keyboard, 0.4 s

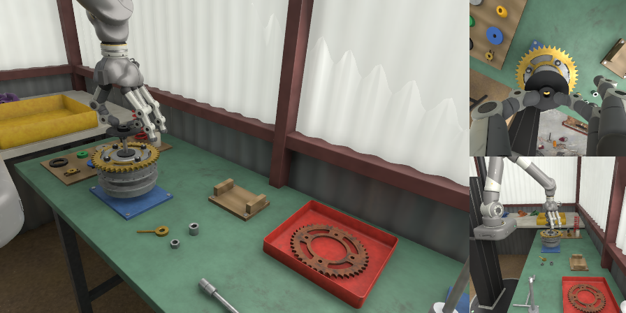R -276 292 755, 0 100 0, 97 0 -23, 23, tips 0 -26 158, 30 94 176, 0 21 161, -30 95 176. Base. Camera 1243, 2 44 90, 100 -5 0

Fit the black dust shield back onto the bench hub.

> a1 f3 x15
